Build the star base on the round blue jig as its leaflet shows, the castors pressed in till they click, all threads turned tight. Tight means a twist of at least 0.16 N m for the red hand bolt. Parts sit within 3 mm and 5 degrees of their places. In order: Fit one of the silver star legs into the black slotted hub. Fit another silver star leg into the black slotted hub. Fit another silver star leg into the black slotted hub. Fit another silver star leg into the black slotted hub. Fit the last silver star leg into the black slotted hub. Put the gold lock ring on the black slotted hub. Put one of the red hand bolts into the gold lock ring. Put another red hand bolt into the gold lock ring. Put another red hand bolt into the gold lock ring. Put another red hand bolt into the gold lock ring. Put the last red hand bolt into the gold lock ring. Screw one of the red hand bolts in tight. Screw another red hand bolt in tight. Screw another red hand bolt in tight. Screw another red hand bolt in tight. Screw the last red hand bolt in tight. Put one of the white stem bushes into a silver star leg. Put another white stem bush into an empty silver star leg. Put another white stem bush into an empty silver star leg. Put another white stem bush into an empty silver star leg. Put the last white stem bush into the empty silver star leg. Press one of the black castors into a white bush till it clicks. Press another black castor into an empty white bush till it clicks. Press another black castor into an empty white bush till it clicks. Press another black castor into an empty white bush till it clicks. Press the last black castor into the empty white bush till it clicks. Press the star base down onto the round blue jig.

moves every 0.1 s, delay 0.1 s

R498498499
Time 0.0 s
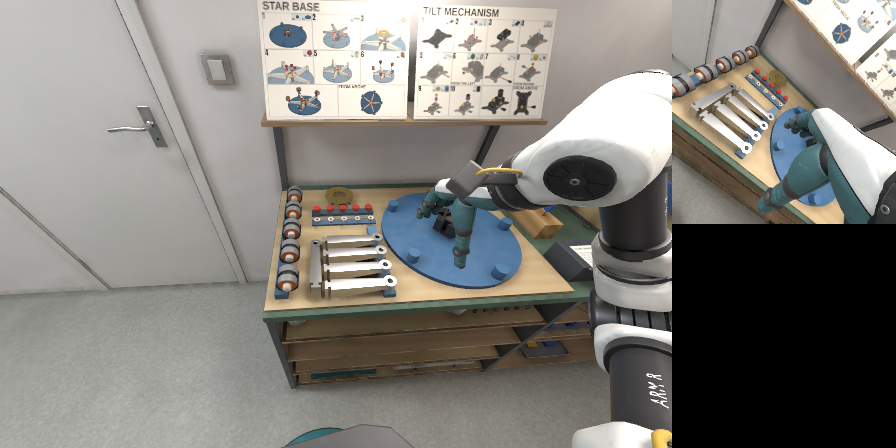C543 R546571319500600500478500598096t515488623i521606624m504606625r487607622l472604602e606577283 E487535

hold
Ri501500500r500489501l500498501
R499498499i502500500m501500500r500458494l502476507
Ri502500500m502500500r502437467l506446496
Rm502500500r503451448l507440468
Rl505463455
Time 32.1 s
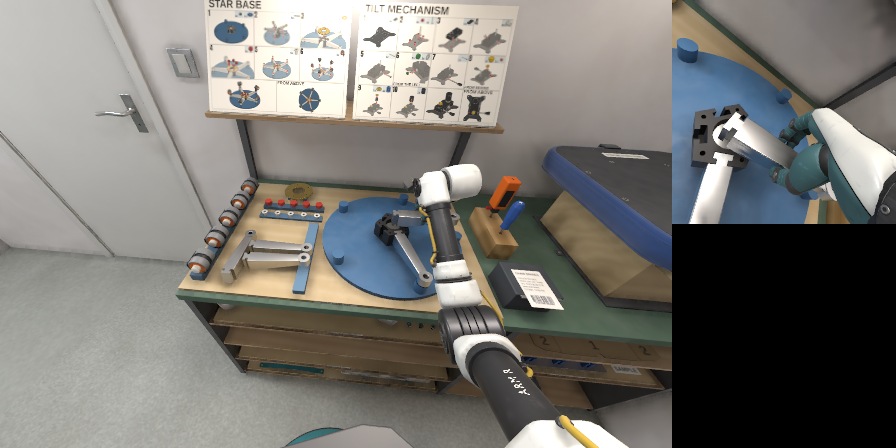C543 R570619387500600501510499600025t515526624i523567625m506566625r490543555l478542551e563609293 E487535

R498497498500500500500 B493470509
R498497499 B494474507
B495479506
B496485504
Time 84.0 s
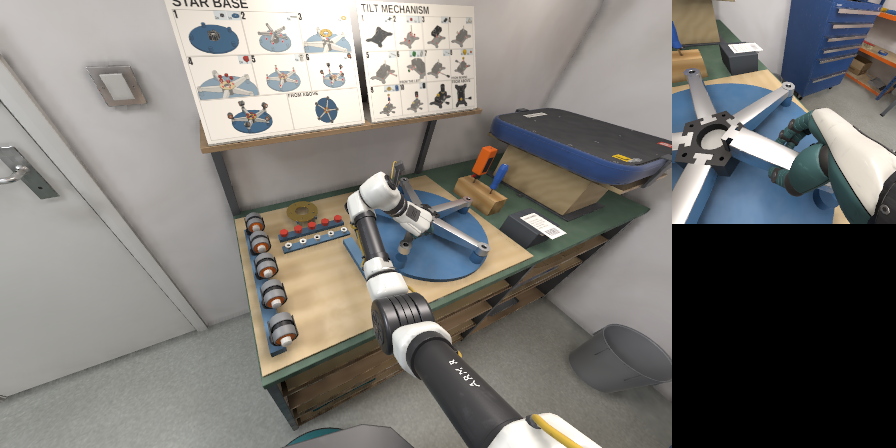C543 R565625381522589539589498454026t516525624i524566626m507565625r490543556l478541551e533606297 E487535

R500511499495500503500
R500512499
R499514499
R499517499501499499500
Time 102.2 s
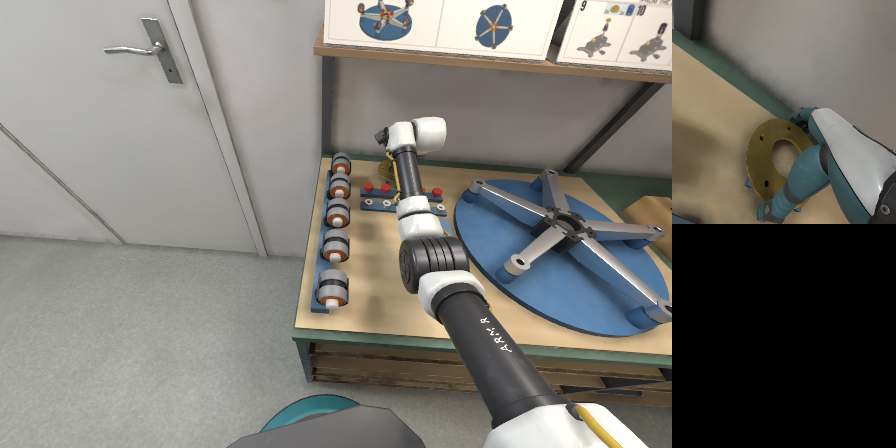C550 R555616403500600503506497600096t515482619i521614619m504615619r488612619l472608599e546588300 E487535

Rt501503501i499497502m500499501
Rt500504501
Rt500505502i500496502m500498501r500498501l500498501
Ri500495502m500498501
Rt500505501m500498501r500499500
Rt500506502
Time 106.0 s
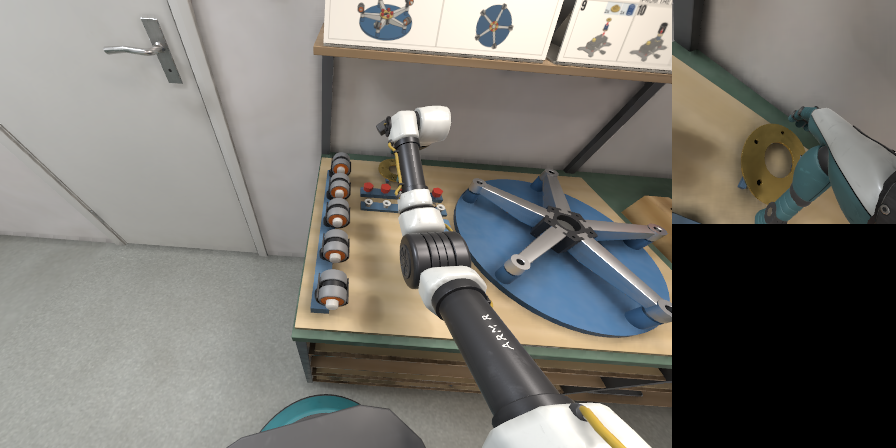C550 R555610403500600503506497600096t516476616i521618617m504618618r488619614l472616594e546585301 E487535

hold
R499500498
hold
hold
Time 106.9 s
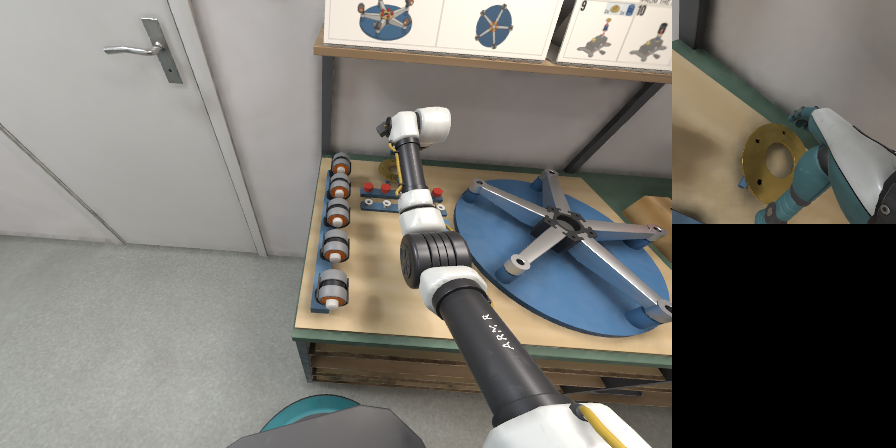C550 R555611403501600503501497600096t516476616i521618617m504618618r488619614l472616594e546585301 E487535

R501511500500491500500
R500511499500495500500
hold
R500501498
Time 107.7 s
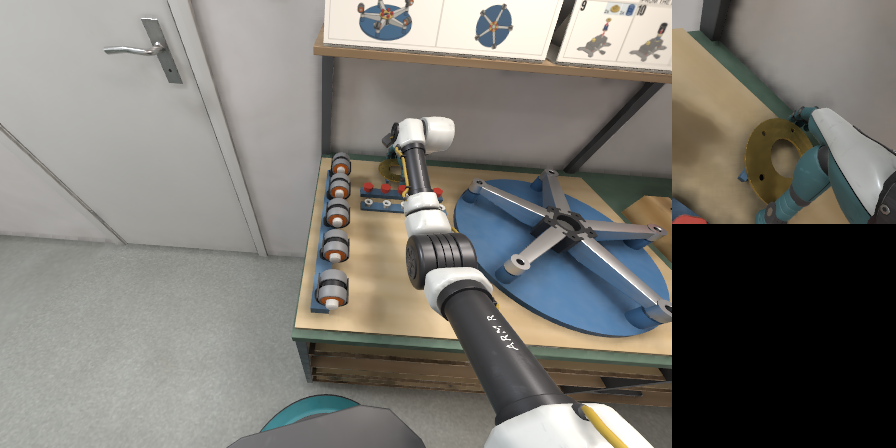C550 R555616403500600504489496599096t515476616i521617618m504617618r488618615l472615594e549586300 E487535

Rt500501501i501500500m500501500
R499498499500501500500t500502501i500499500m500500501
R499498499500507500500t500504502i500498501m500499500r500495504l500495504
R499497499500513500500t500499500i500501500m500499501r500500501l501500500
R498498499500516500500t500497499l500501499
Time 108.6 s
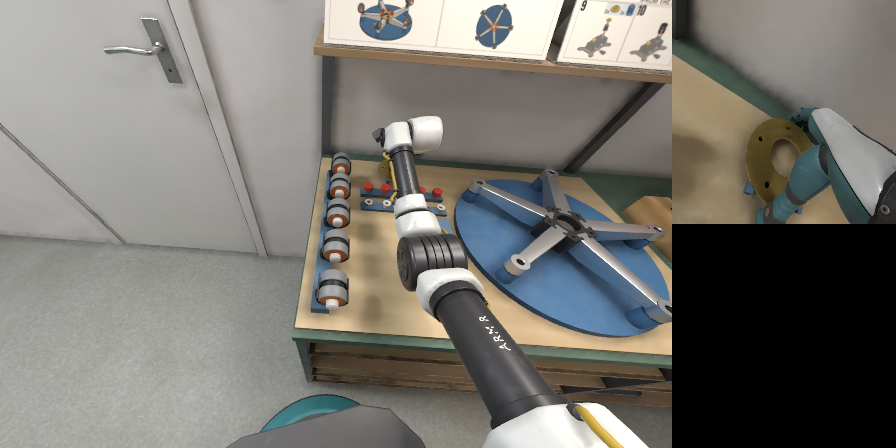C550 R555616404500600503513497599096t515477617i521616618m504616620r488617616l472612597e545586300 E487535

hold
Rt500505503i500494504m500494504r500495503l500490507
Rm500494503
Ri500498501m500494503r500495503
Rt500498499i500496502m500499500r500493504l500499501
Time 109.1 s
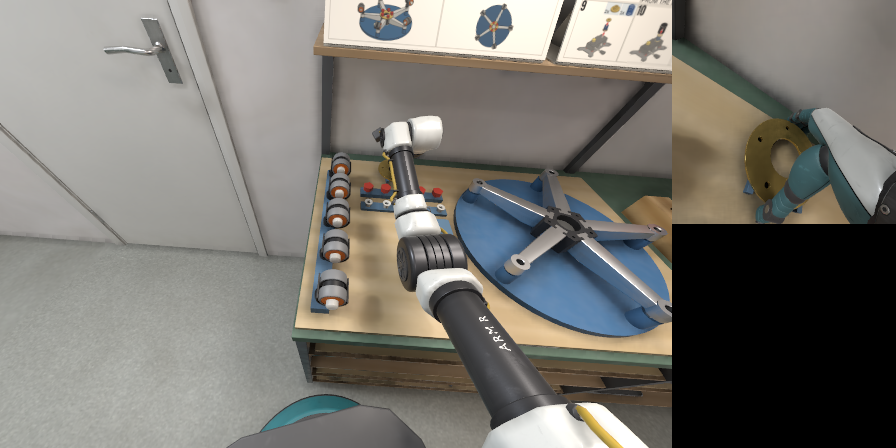C550 R555616404500600504513496599096t515480619i521614620m504612622r488613618l472604602e545586300 E487535

Rt500503500i500492503m500499500r500493503
Rt500507502i499491504m500498500
Ri499493502m500498500
Rt499507502i499493503m500497501
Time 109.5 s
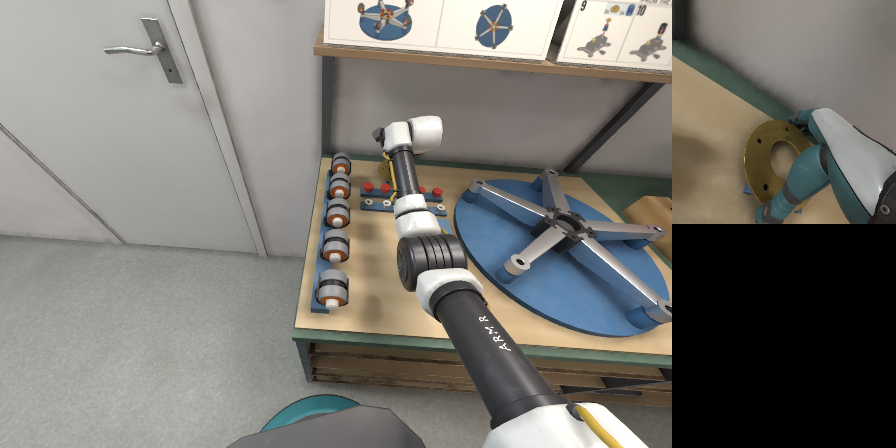C550 R555616404500600504513496599096t516481619i522612621m504611623r487607621l472602604e545587300 E487535

R500499499i500492503
Rt498505501
Rr501499500
R499498498
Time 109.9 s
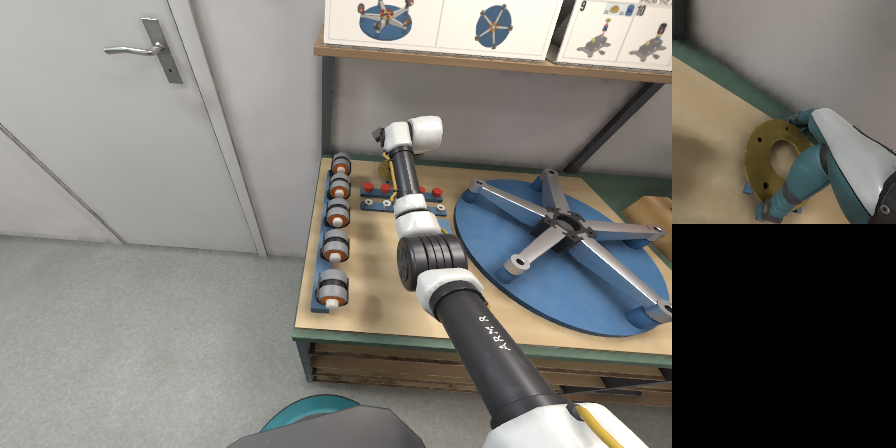C550 R555616404500600504513496599096t516482619i522613621m504611623r487607621l472602604e545586300 E487535

hold
R499497498
hold
R499496499
hold
R500495499
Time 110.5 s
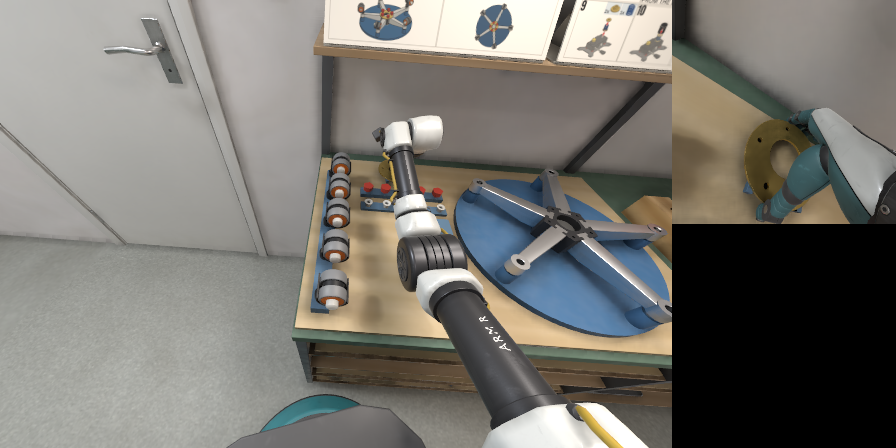C550 R555616404500600503513497599096t515482619i522612621m504611623r488608621l472602604e545587300 E487535

R500494498
R500493498
R499492498
R499491499
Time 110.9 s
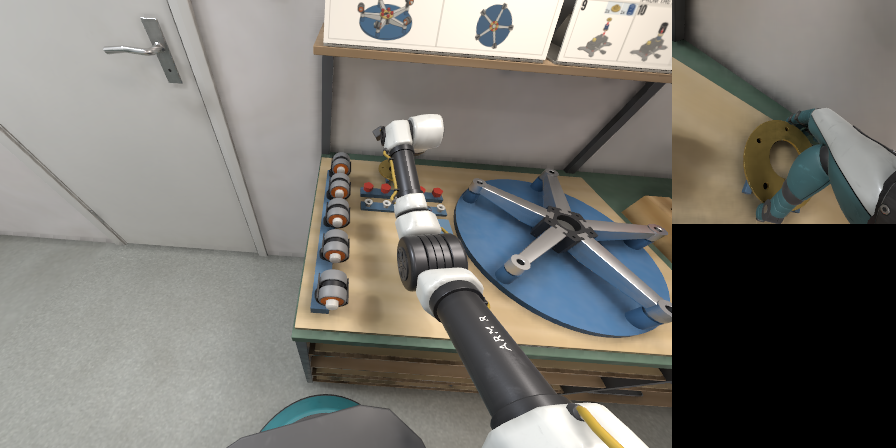C550 R555615403500600503513497599096t515482619i522612621m504611623r488608621l472602604e545586300 E487535

R499490499
R499488498
R499489498
Ri499493503m501496501
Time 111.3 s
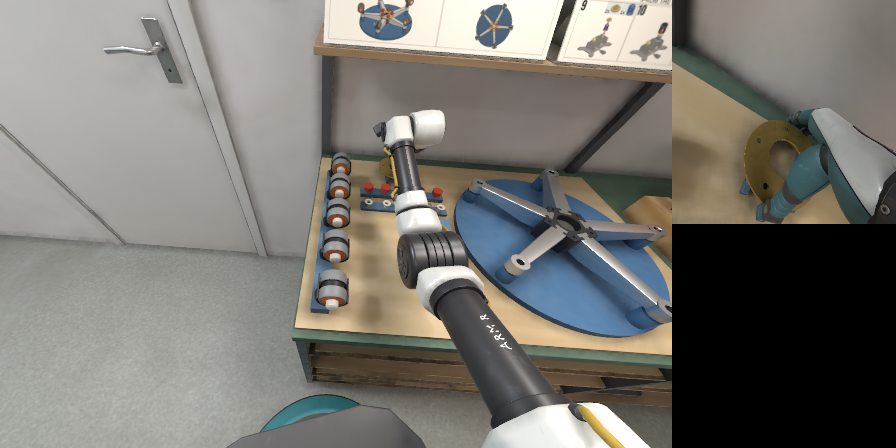C550 R555612403500600503513497599096t515482619i522612621m504611623r488608621l472602604e545585301 E487535

hold
hold
R501492498
R503486497500502499500
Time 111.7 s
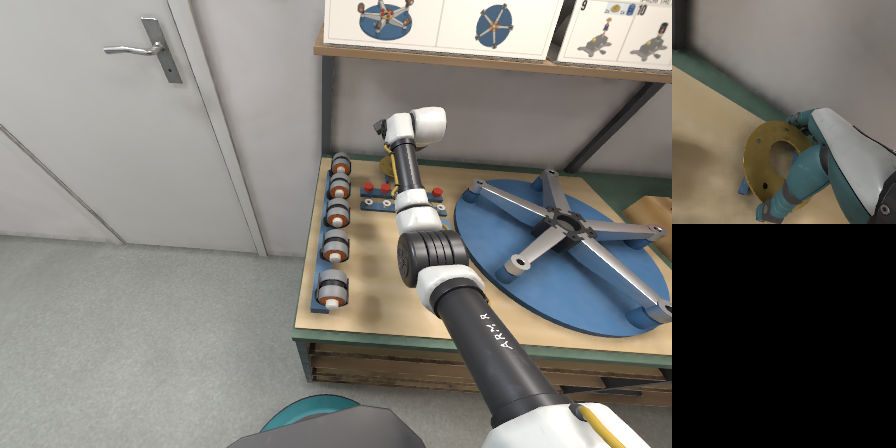C550 R555611404500600503513497599096t515482619i522612622m504611623r488608621l472602604e545585301 E487535

R511482495501504499500
R520483492500507500500i498494502r500498501
R531485489500510500500
R536486488500512500500
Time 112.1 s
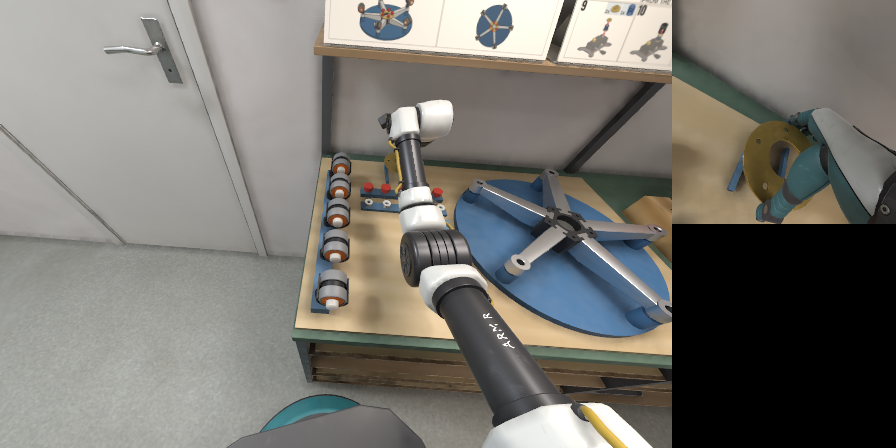C550 R560606402501600504518496598096t515482619i522612622m504611623r488608621l472602604e547584301 E487535

R538487487500512500500r501497501
R538487487500512500500
R539487487500513500500
R538487487500513500500
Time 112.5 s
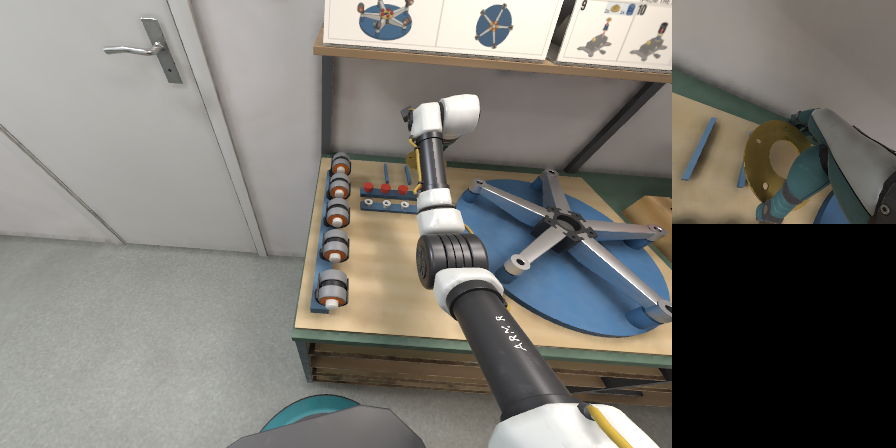C550 R575602398501600503535496594096t515482619i521612621m504611623r488607621l472602604e554585300 E487535

R538487486500513499500
R538487486500513499500
R538487486500513500500
R538487486500512500500
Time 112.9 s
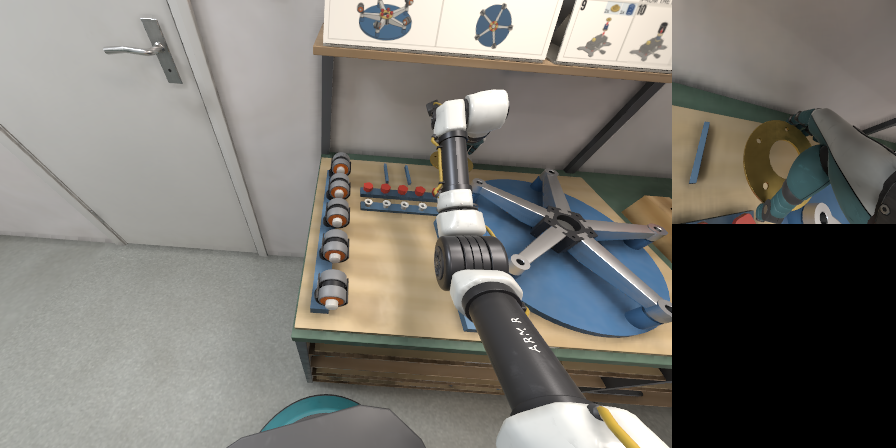C550 R591598392502600503552496586096t515482619i521612621m504611623r488607621l472602604e562585299 E487535

R538487485500512500500
R538488484500513499500
R537489484500513499500
R537491484500513500500
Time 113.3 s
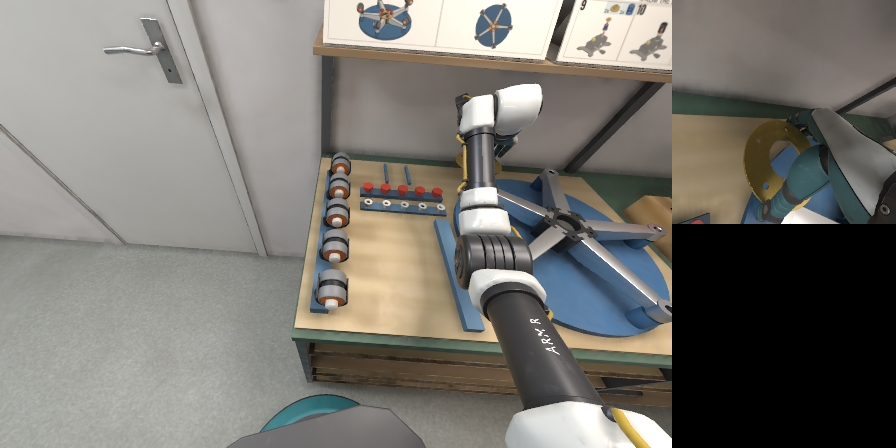C550 R607594387502600503566496575096t515482619i521612621m504611623r488607621l472602604e569582298 E487535

R538493484500513500500
R539496483500513500500
R538497482500513499500t497505501i500494502m500497500r501496501
R537497481500513499500
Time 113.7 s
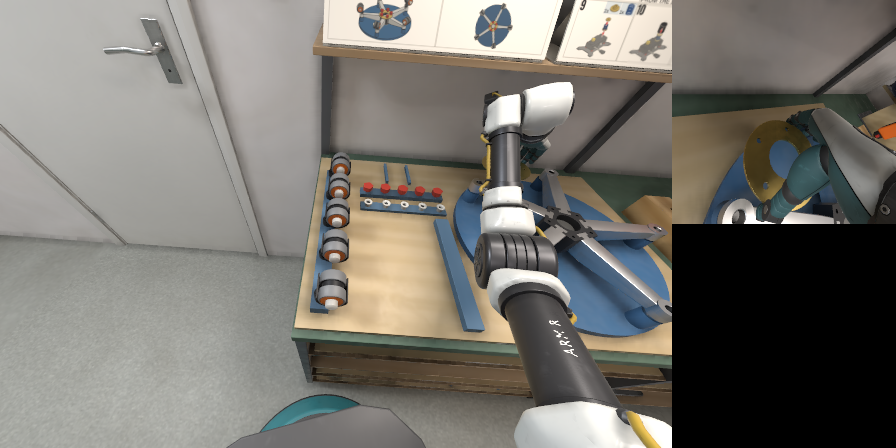C550 R622592381503600502579496562096t515482619i521612621m504611623r488607621l472602604e576580296 E487535

R536497480500513500500
R537497479500514500500
R537496479500514499500
R535497478500513499500t499505502
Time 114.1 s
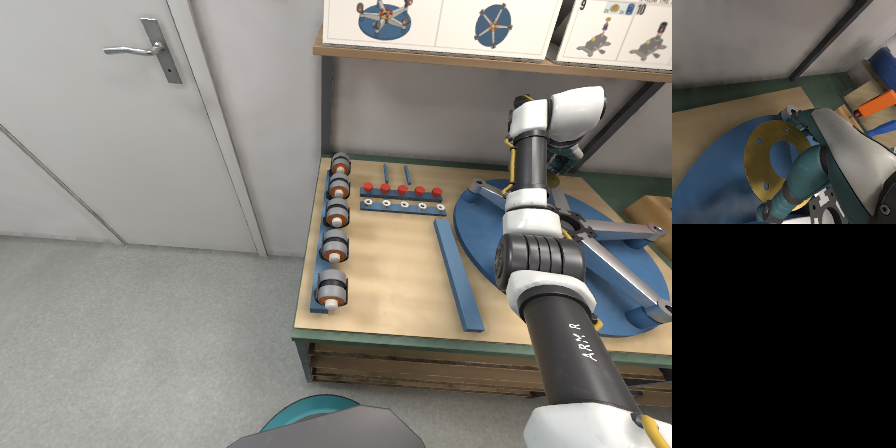C550 R638592373503600502589497545096t515482619i522612621m504611623r488607621l472602604e583577294 E487535

R534497475500513500500
R533497472500513500500
R529496469500512500500
R524497466500511499500
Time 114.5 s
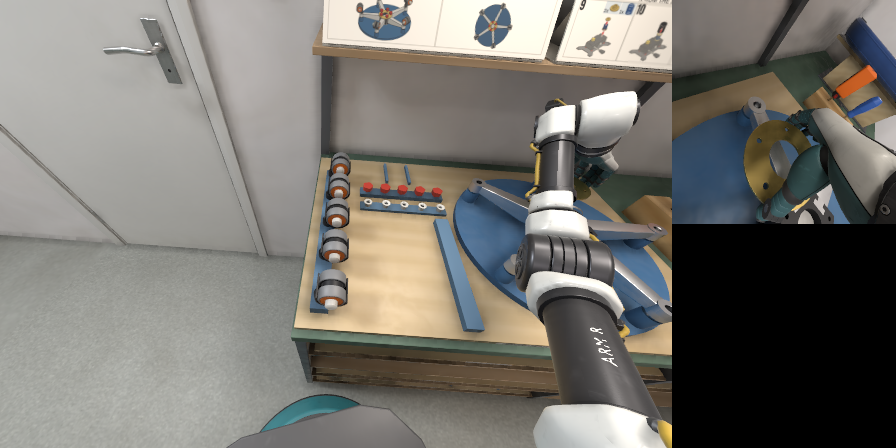C550 R653592364504600501596496528096t515482620i522612621m504611623r488607621l472602604e589574291 E487535

R513497462500509499500
R500498461501506500500
R484497464501501500500
R473497469500496500500
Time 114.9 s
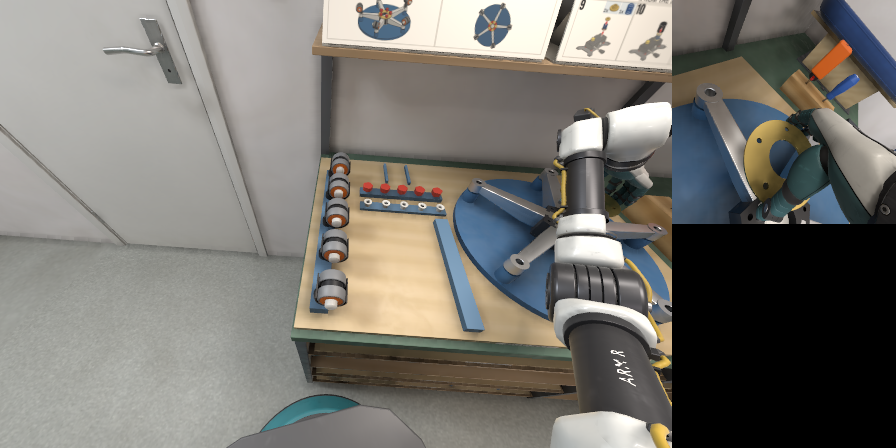C550 R659592350504600501599495516096t515482620i522612621m504611623r488607621l472602604e600580279 E487535

R468497475499494500500
R471498481499494501500
R478500487499495501500
R484502491
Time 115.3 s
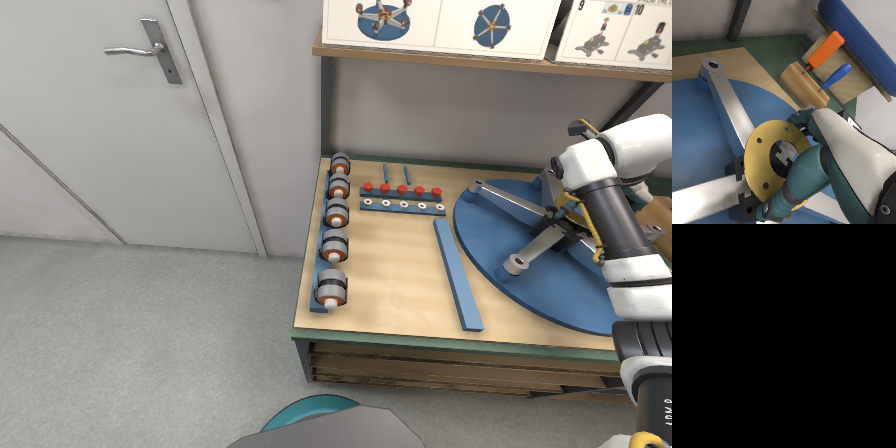C550 R648592341505600501597495522096t515482620i522612621m504611623r488607621l472602604e615578260 E487535

R491502495500498501500
R496499497500499501500
hold
hold
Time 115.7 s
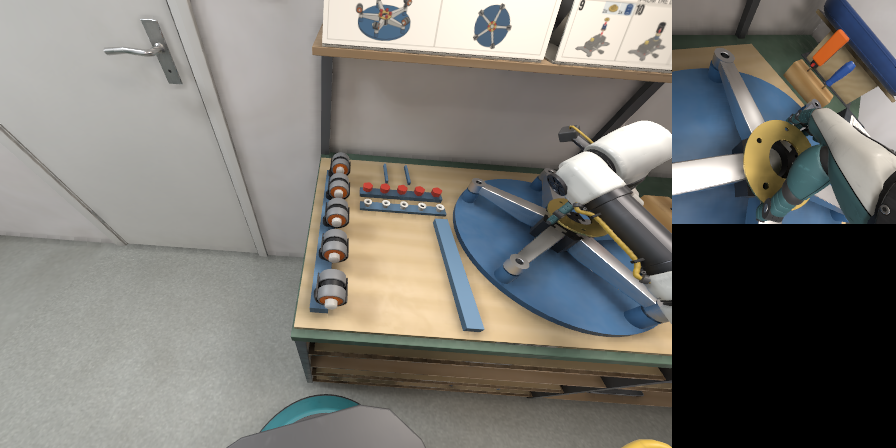C550 R644594339505600501597495525096t515482620i522612621m504611623r488607621l472602604e621569253 E487535

hold
hold
R499499498501500499500
R500502499501499498500
R500504499501498496500t500505501i498494503m500496501r500497501e505490493
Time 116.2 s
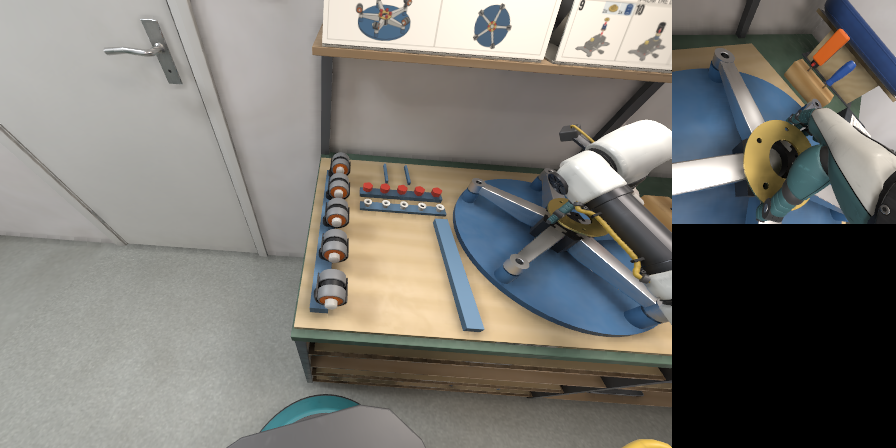C550 R644594339504600501597495525096t515482620i522612621m504611623r488607621l472602604e621569253 E487535

R500505499501498496500e506487494
R499505499501499497500e505485494
R499505498e504487497
R500502498t497505501m501496501
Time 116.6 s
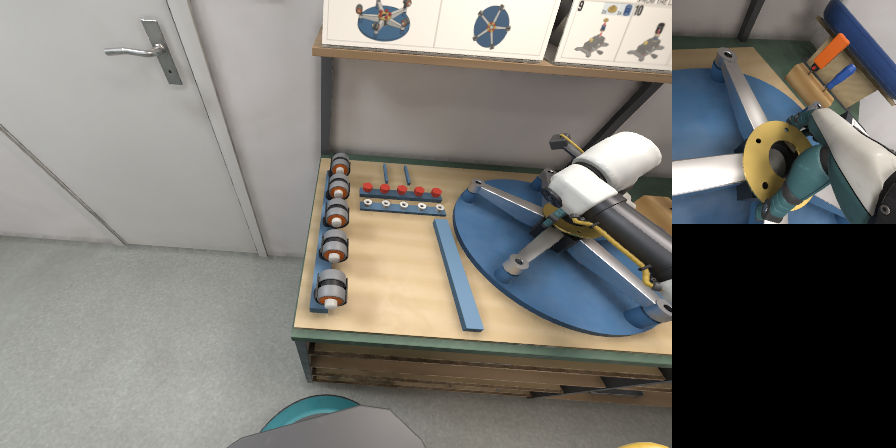C550 R644597340509600502596491527096t516482620i521612622m504611623r487607621l472602604e623564250 E487535

hold
hold
hold
hold
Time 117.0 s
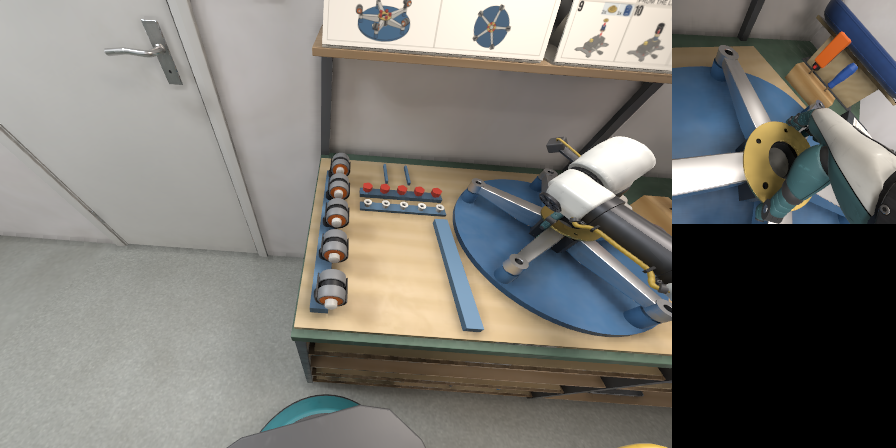C550 R644599340509600503596490527096t516482620i521611622m504611623r487607621l472602604e623562250 E487535

Rt497505501i500495502r501496501
R499497498500499498500e500504500
R498497498500498495500e498512500
R497497498500498495500e497515500
R498498498500498497500
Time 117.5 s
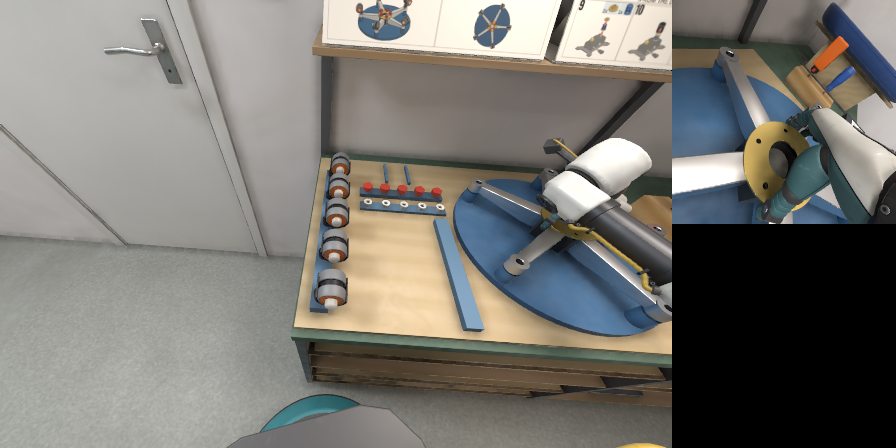C550 R644598340513599503595486528096t516482619i521611622m504611623r487607622l472602604e623564250 E487535

R499499498t498503501i500498501m500498501r501498501l500501500
Rt501500500i500501500m499500500r500499500
Rt500498499i500503499m500502499r500502499l500501499
Rt501494497i500506497m500505497r499506497l500503498
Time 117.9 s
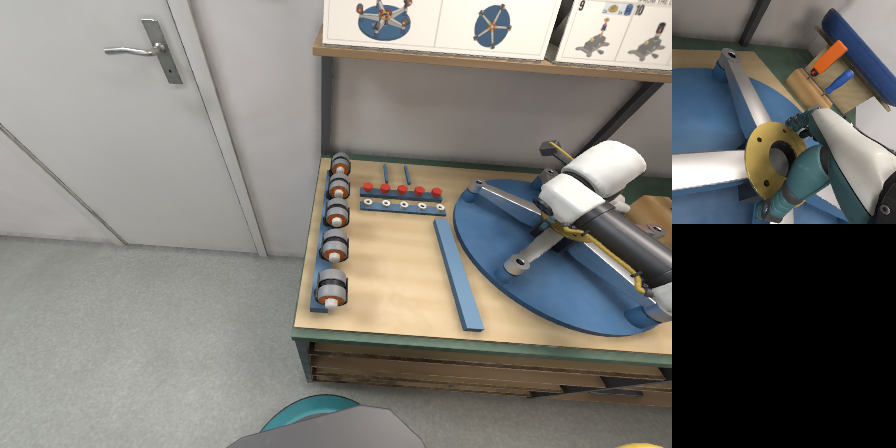C550 R644598340515599503594485529096t517482620i521610623m504611624r488606622l472602603e623566250 E487535

Rt499493496i500510493m500507495r500511494l500509494
Rt497494496i500506495m500505496r500509494l500511492
Rt498499499i500502497m500502498l500509494
Rt499502501i500499500
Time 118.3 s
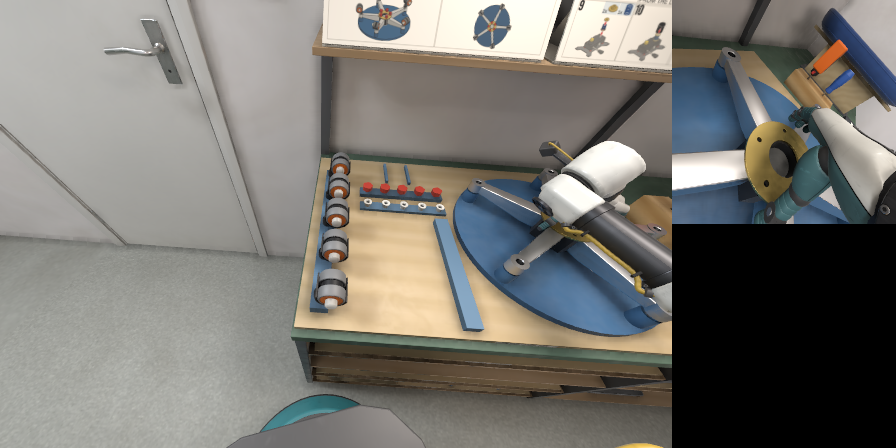C550 R644599340515599503594485529096t516475615i521618617m504618619r487617616l472612597e623566250 E487535

Rt502502502
Rt501502501
Rt500501500
Rt499500500
hold
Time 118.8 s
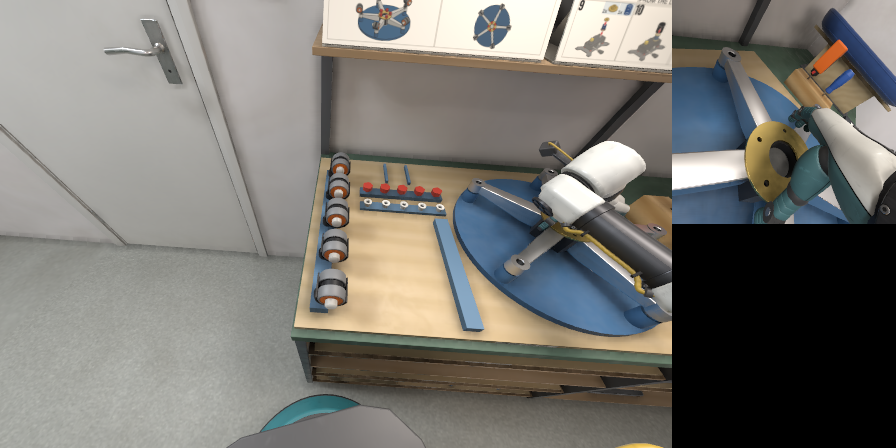C550 R644599340515599503594485529096t516477617i521617617m504618619r487618615l472613596e623566250 E487535

Rt499499500
hold
R499494498e499504501
R499487498e498505503
R499481498
R500479497
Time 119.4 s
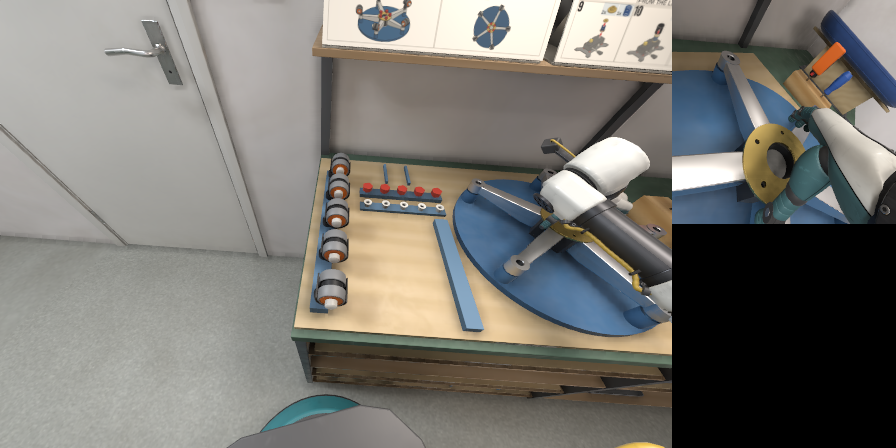C550 R644596340515599503594485529096t516477617i521617617m504618619r487618615l472613596e622567250 E487535

R500483497
R500490498
hold
hold
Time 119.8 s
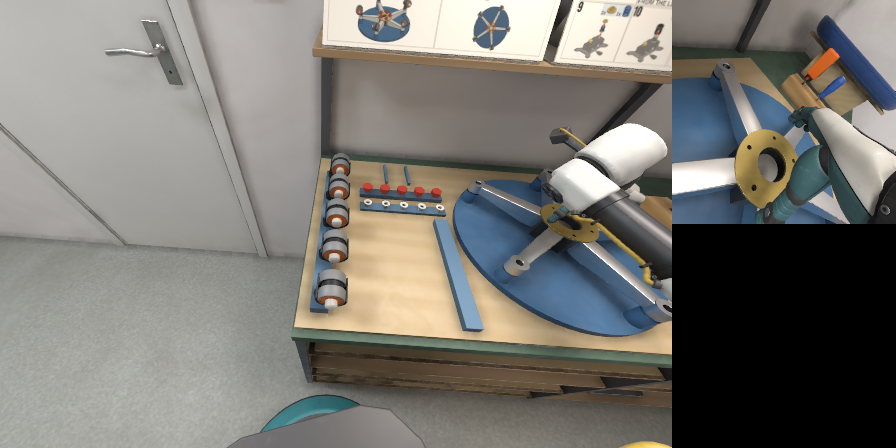C550 R644591340515599503594485529096t515477617i521617617m504618619r487618615l472613596e623565251 E487535

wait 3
Rt500501501i500498502m500499501r500498501
Rt500504503i501495504m501497502r500482503l500493505
Rt500508505i502491506m502493505r501439492l502461511
Rt500510505i502491505m502491505r502428464l506433492
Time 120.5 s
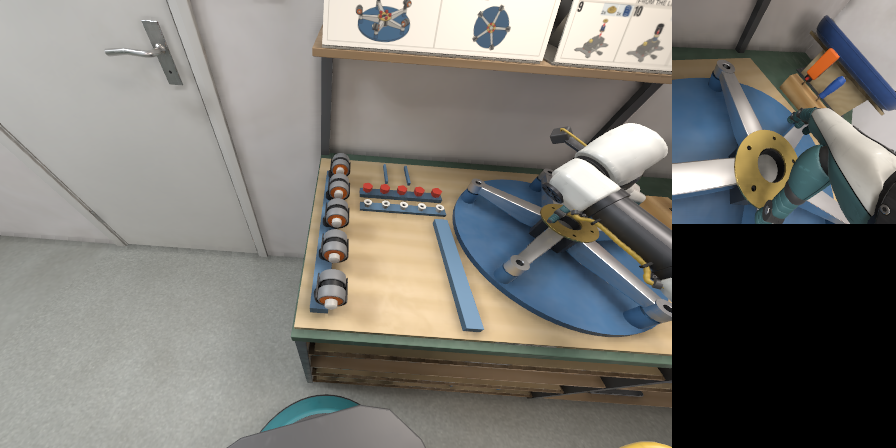C550 R644591340515599503594485529096t515479619i522614620m505616620r487604618l473607600e623565251 E487535

Rm501492504r502451453l506438461
Rr501483466l502469455
Ri500499501
Rr501500496
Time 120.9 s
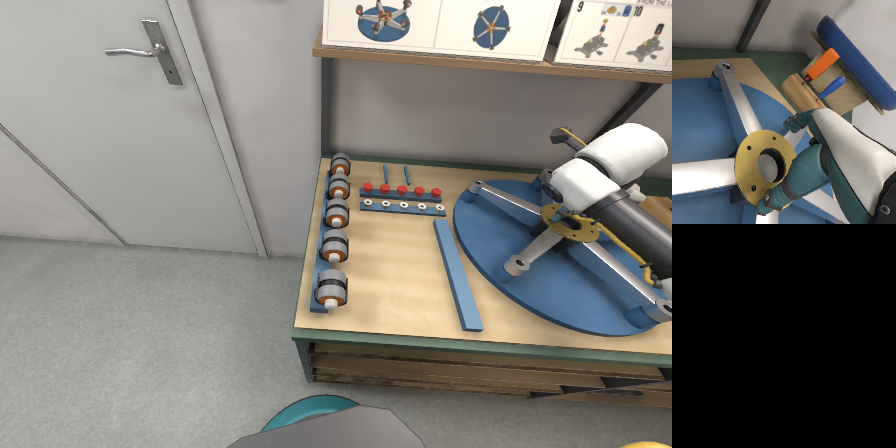C550 R644591340515599503594485529096t515487623i523607624m506607625r489540572l478538565e623565251 E487535

R499497498t500506501i500491501m500493500r501500495l501500497e501496500
R497494499t500512501i500487501m500487500e503483497
R492492501500498500500t500513501i501488500m500487500r500500497e505467497
R480496507500494501500t500512500i501489500m500487500e503451499
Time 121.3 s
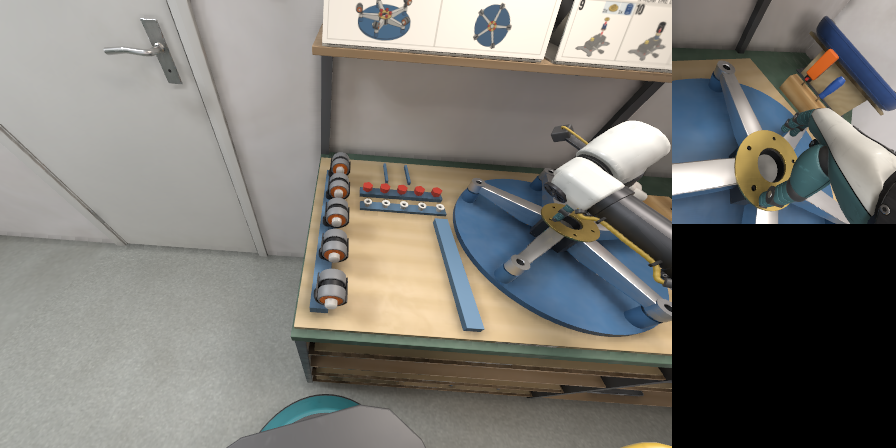C550 R643590340515599503594485530084t515496624i523595625m506597625r490540567l479539560e623561250 E487535

R469501512500490502500t500510500i500488500m500488500e499445504
R463506515500488502500t500512500i500488500m500488500
R464507515500488502500t500513500i500488500m500488500
R471506512499491502500t500511500i500489500m500488500
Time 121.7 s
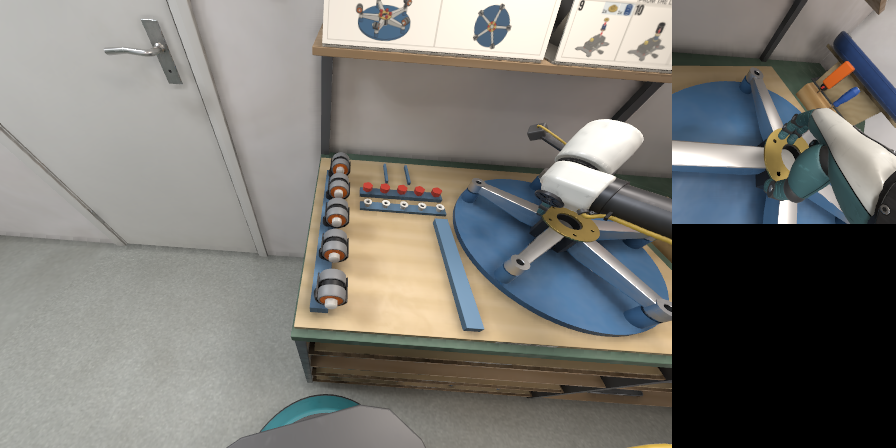C550 R631592346513599504590487542055t515511624i524580625m506581625r490540566l479539560e623541252 E487535

R480503508500494502500t500510500i500495500m500495500
R490500503500497501500t500502500i500496500m500496500
Rt500503500
hold
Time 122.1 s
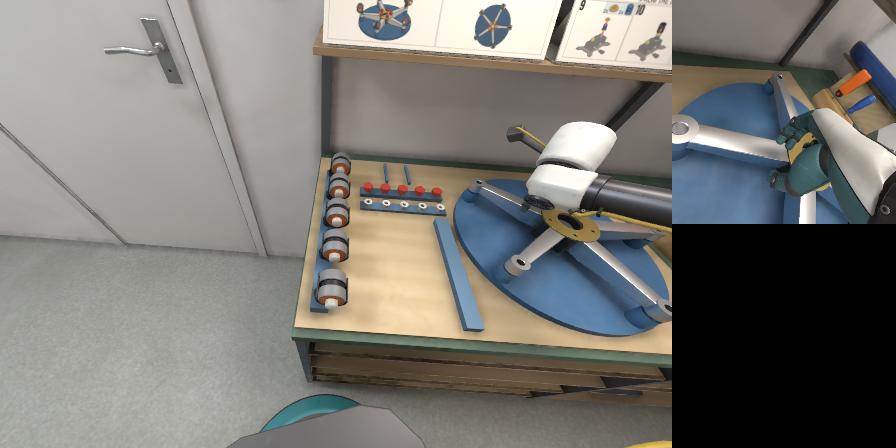C550 R624594349511599504586489549037t515520624i524572625m506572625r490540566l479539560e620531256 E487535

Rt500507499i499496499m500497499r500500497l500501498
Rt500502500i500499500m500499500r500500499l500501500
Ri500501500
R499498499r500500501l500500501
Rt500499500r500500501
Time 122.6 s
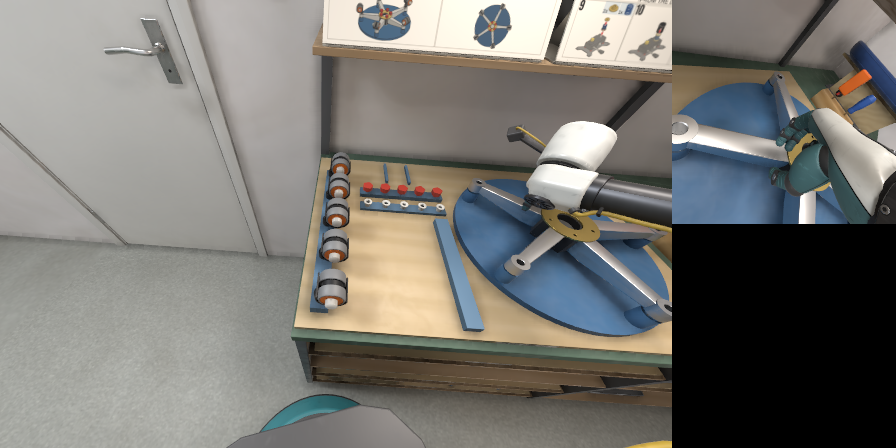C550 R624594349510599504586489549031t515524624i524569625m506570625r490540565l479539559e619531256 E487535

R499499499e498492502
Re496484504
Re494477506
Re493474508
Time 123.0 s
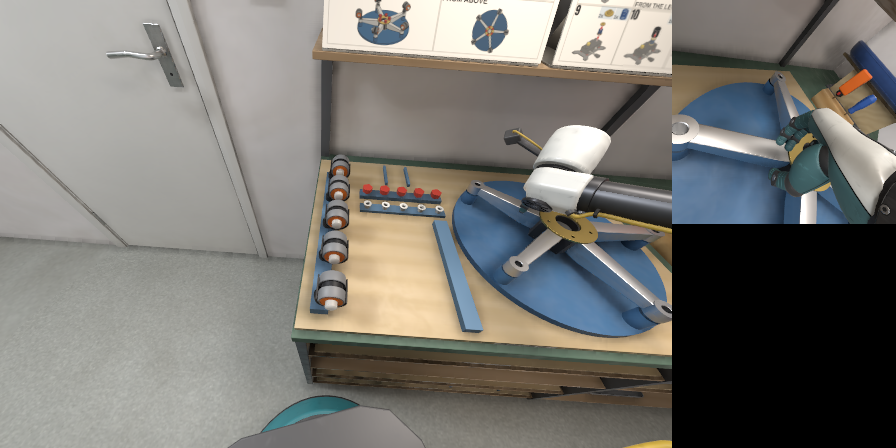C549 R624596350510599504586489549032t515523624i524571625m506570625r490540566l479539560e618530257 E487535

Re492472509
Re490471510
Re490472511
Re490474512
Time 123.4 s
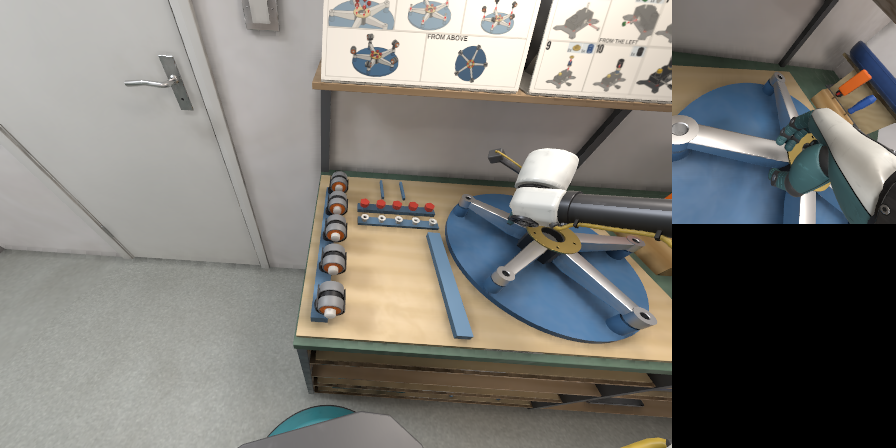C547 R623605355511599504586489549033t515523624i524571625m506570625r490540566l479539560e614528266 E487535

Re490476512
R500498498e490478512
Re489479512
Re489480512
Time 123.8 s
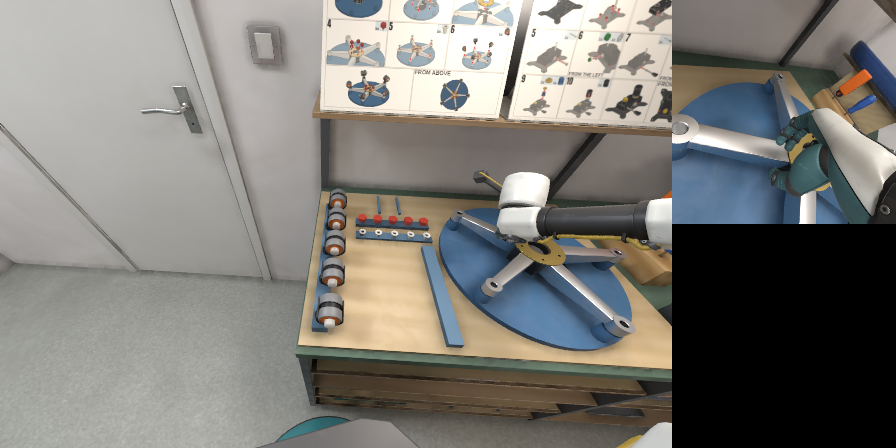C545 R622616360510599504586489550033t515523624i524571625m506570625r490540566l479539560e609529275 E487535

R499498499e490485510
R499497499e493491507
Re497496504
hold
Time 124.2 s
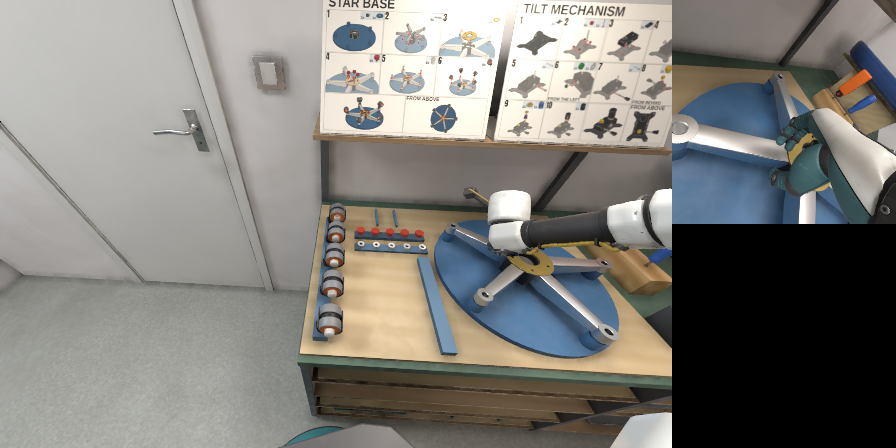C543 R621624364510599504586489550033t515523624i524571625m506570625r490540566l479539560e604530283 E487535

hold
hold
hold
R501495498
R504492497501500499500
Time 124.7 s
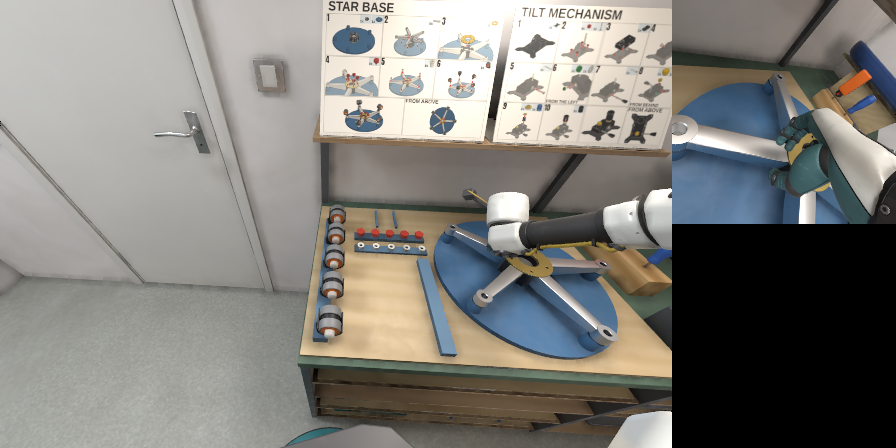C543 R621625365510599504586489550033t515523624i524571625m506570625r490540566l479539560e604530284 E487535

R508488497
R512485496501500498500
R515482495501500498500
R516481493501500498500
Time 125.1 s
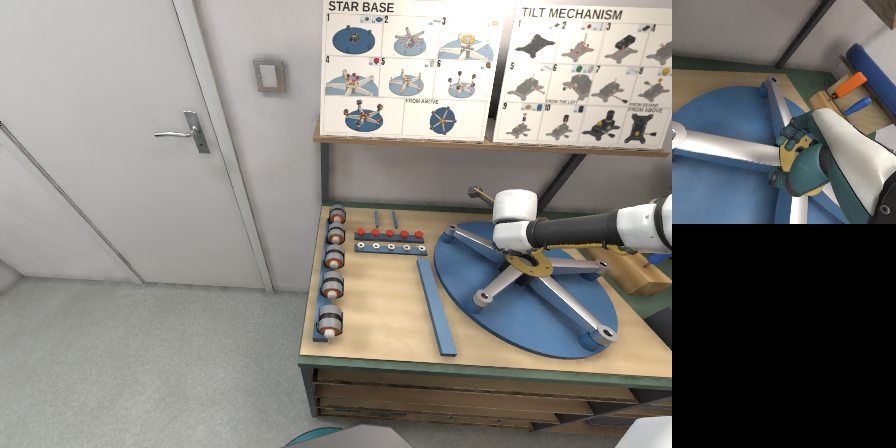C543 R624621364512599505586487550033t515523624i524571625m506570625r490540566l479539560e607531280 E487535

R517479491501500498500
R518480490
R518481489500499498500
R517482488
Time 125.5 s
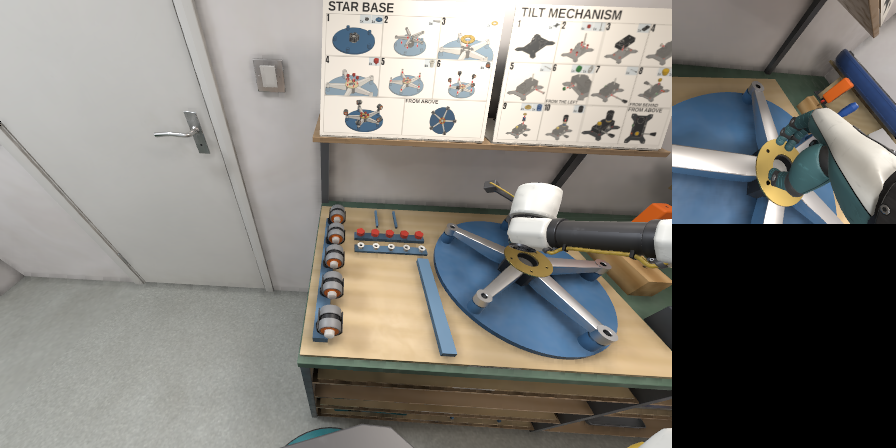C543 R631614361514599506586485549033t515523624i524571625m506570625r490540566l479539560e614535271 E487535

R514485487
R510487488499499500500
R506490489
R502492490499498501500
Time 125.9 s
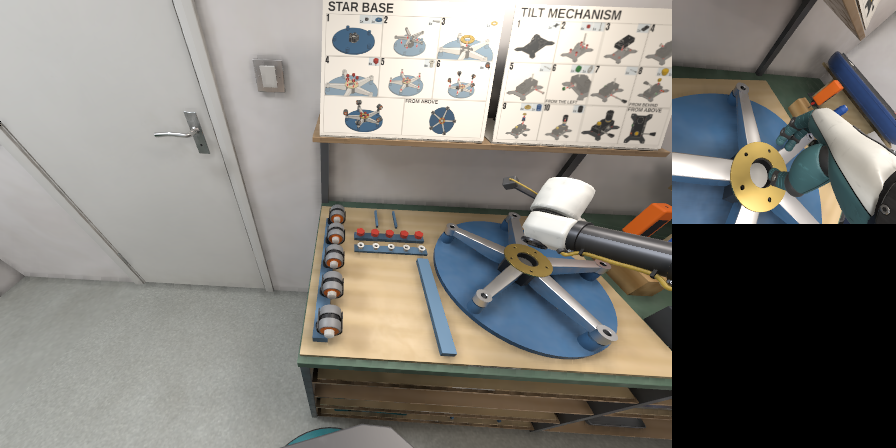C543 R637608357515599506585484551033t515523624i524571625m506570625r490540566l479539560e621547261 E487535

R497495492498497502500e503543489
R492497495498496502500
R488496497498495502500e495540501
R483497500498494503500e490546504
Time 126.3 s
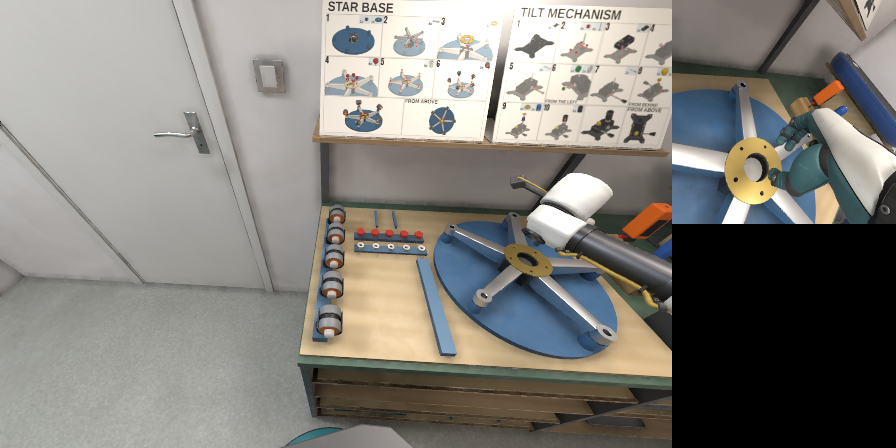C543 R637607354513599504583487554033t515523624i524571625m506570625r490540566l479539560e622563257 E487535

R479496502498494504500
R476496504498493504500
R474493506498493504500
R474492507498492503500
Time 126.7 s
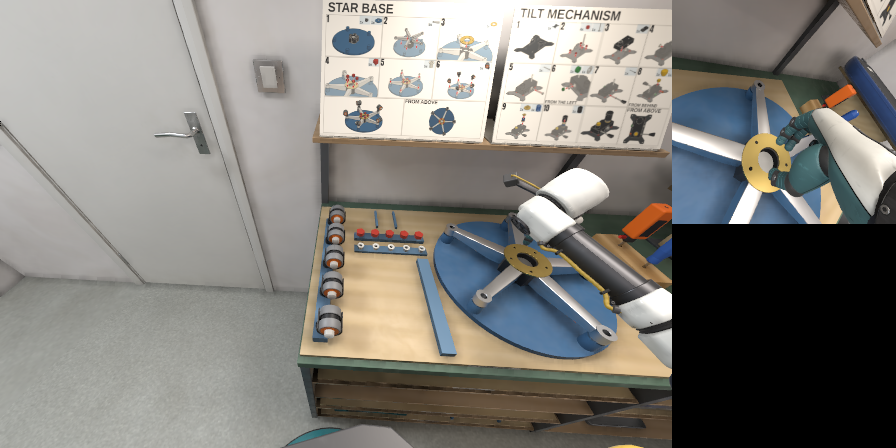C543 R629606355507600502578493562033t515523624i524571625m506570625r490540566l479539560e617580260 E487535

R474491507499492503500
R475490507499493503500
R477490506500494502500
R479491505500494502500
